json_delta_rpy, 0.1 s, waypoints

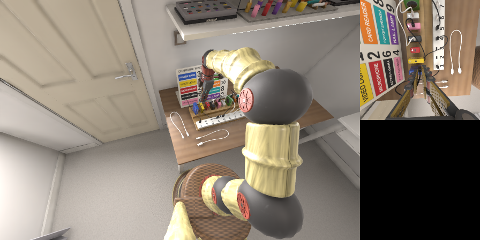R 578 44 196, -1 -2 -100, -96 -27 1, 10. Base. Camera 45 192 816, 51 0 -86, 1 -100 0

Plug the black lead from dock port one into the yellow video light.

{"arm": {"position": {"x": 17.2, "y": -3.0, "z": -15.8}, "rotation": {"roll": 1.8, "pitch": 0.0, "yaw": -0.2}, "grip": 0.01}, "base": {"forward": -0.5, "left": 0.3, "turn_left": 0.0}}
